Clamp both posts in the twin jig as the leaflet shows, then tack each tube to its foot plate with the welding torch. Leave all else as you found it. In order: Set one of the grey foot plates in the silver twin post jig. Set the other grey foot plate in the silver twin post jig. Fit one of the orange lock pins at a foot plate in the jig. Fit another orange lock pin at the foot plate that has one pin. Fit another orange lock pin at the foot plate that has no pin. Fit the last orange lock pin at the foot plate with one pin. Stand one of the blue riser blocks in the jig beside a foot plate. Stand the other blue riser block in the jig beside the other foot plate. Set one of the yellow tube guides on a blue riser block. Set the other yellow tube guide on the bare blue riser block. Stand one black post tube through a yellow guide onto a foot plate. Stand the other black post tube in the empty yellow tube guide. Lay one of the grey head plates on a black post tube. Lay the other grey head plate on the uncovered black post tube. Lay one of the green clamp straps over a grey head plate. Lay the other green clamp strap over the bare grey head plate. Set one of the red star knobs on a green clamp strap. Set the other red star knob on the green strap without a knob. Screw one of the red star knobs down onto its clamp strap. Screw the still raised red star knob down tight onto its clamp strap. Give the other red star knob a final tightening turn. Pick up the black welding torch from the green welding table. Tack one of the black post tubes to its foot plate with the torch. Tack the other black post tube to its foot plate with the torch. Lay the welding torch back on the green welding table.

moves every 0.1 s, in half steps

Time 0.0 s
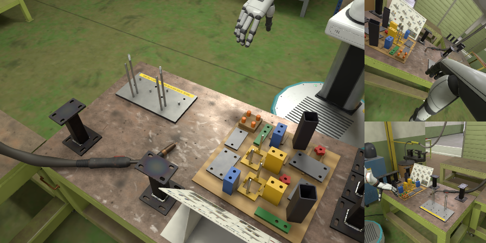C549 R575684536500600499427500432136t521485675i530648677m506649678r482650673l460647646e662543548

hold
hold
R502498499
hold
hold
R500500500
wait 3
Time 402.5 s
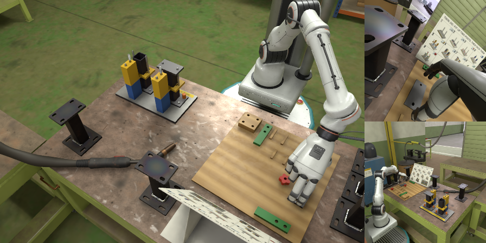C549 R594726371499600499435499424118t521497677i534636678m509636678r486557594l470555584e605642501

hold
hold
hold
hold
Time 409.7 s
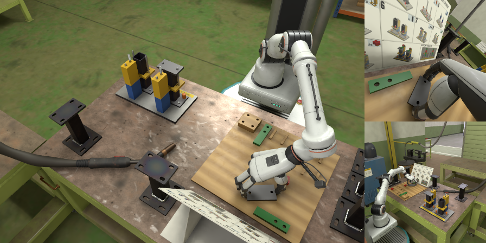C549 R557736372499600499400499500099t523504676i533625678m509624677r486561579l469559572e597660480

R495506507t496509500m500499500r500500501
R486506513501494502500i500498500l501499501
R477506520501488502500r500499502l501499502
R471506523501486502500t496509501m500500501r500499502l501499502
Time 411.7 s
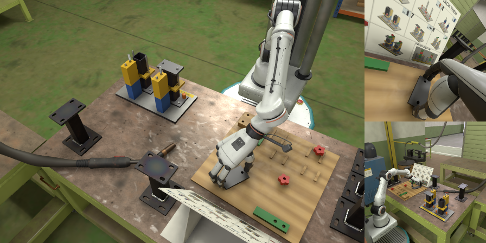C549 R534736389499600499411499455098t522505677i533625678m509625678r486561579l468559572e588641503

R472506525498486501500
R472506525498486501500
R474506524500484500500
R472506525501484502500
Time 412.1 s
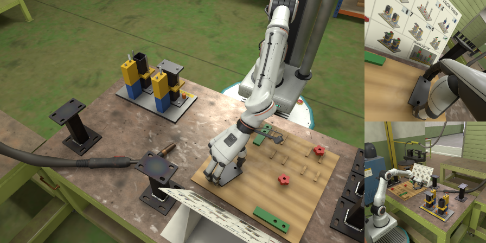C549 R529736393500600499417499445098t521505677i533625678m509625678r486561579l468559572e586639508

R471506523501486502500
R471506523500486500500
R472506525498486501500
R472506525498486501500
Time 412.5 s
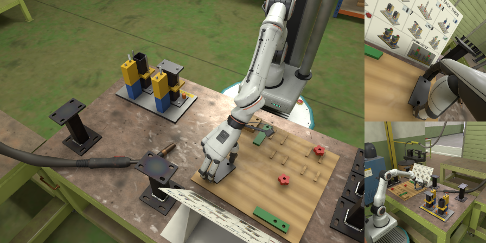C549 R524736397499600499423499436098t521506677i533625678m509625678r486561579l468559572e585637511

R474506524500486500500
R473506522500486500500
R471506523501486502500
R472506525500486500500
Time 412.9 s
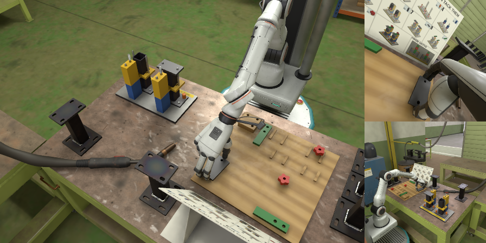C549 R518736400499600499430499428098t521506677i533625678m509626678r486561579l468559572e583637514

R472506525500486500500
R474506524498486501500
R474506524500486500500
R473506522500488500500
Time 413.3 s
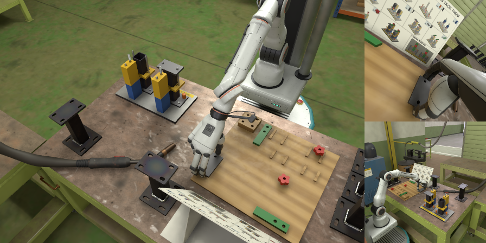C549 R513736405500600499438499421098t521506677i533625678m509626678r486561579l468559572e581636516

R477506520497492499500
R482506518496496497500
R488506512496498495500
R493508508495500494500
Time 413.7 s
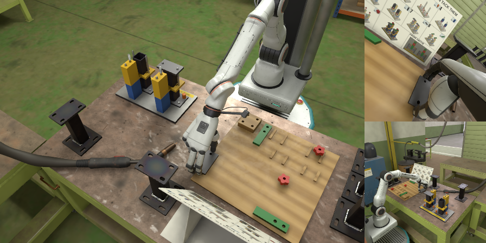C549 R510736407502600497441499419098t521506677i533625678m509626678r486561579l468559572e579636517

R493508508495500494500
R493508508495500494500
R493508508495500494500
R493508508496500495500
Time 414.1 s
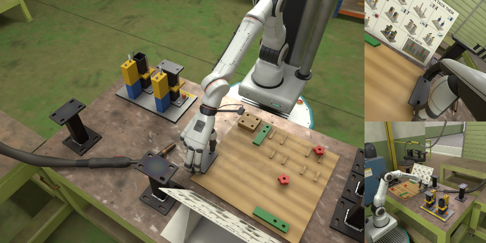C549 R509736407507600493441499419098t521506677i533625678m509626678r486561579l468559572e577636518

R493510508496500495500
R495510507495500494500
R493510508495500494500
R493510508495500494500
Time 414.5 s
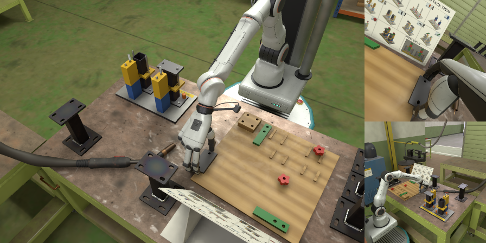C549 R508736408512599490441499419098t521506677i533626678m509626678r486561579l468559572e576637518

R495510507496500495500
R496510506496500497500
hold
hold
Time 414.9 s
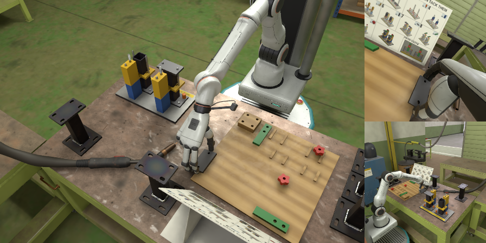C549 R508736408515598488440499420098t522506677i533626678m509626678r486561579l468559572e575637519

hold
R498510505497498499500
R496510506496498497500
R493510508
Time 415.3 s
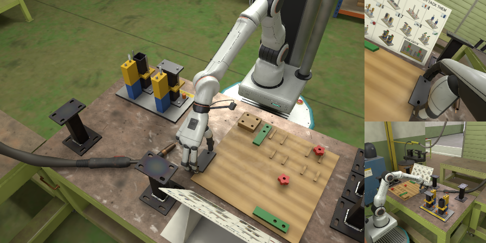C549 R507737409516598487441499419098t521506677i533626678m509626678r486561579l468559572e575637519

R492510511501500502500
R490510512504500503500
R490508512504500505500t495514500i500492500m500493499
R491508509
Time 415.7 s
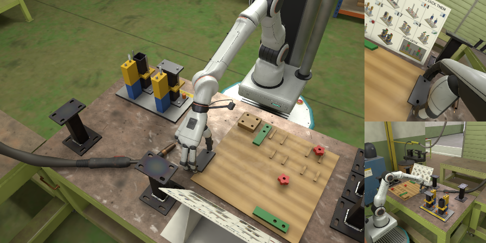C549 R506737410515598487441499419098t522506677i534626678m510626678r486561579l468559572e575637519

R495508507
hold
hold
hold
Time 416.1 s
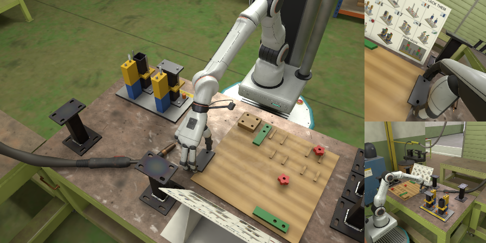C549 R506737410515598488441499419098t521506677i535626678m510626677r486561579l468559572e575637519

R492508511
R488508512501502502500
R486508513501504502500
R492506511t499514500i499493500
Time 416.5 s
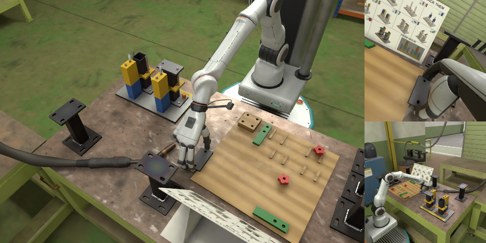C549 R504737411514598487440498420098t520506677i534625678m510626677r486561579l468559572e574637519

hold
hold
hold
hold
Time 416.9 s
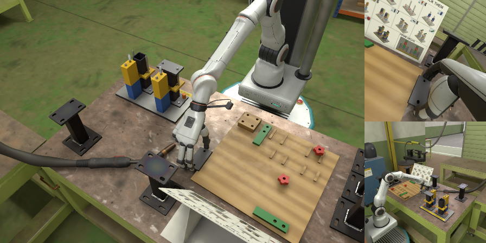C549 R503737412514598488440498420098t520506677i534625678m510626677r486561579l468559572e574637520

hold
hold
hold
hold
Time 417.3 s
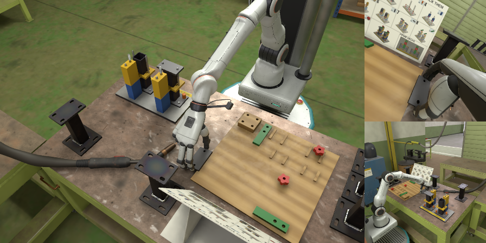C549 R503737412514598488440498420098t520506677i534625678m510626677r486561579l468559572e574637520

hold
Rt500514500i499493500
hold
hold
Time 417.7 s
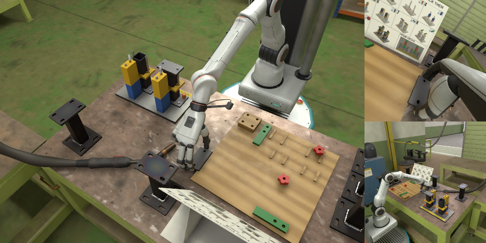C549 R503737412513598488440498420098t520506677i534625678m510626677r486561579l468559572e574637520

hold
Rt500513500i499494500m500494499
hold
hold
